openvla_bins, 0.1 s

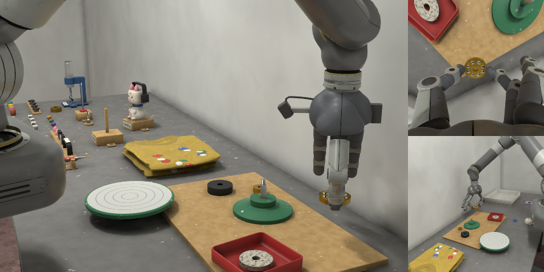R 227 90 914, 1 96 29, 22 -28 93, 47, tips 0 -37 176, 30 102 173, 0 33 178, -30 102 174. Camera 453, -1 -96 -28

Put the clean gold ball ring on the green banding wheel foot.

116 121 140 128 128 128 54 128 128 128 128 128 128 128 128 128 128 128 128
